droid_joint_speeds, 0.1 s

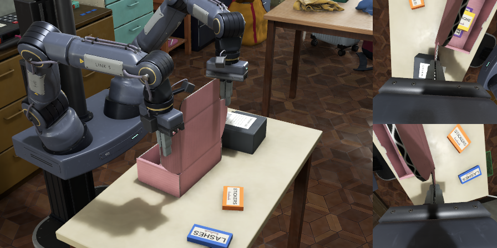R joints 2 33 14 65 -24 85 -67, 553 -222 954, 2 7 -100, 98 -19 1, 2. L joints -12 39 19 63 -27 86 -46, 545 74 963, 3 -8 -100, -97 -23 -1, 2. Torso joints 376. Base. Camera 1189 -976 1594, -52 69 -50, 81 59 -2

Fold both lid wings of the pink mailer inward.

[-0.10, -0.14, -0.12, 0.23, 0.06, -0.15, 0.76, 1.00, -0.12, -0.12, -0.14, 0.21, 0.06, -0.14, 0.75, 1.00, 0.000, 0.000, 0.000, 0.00]
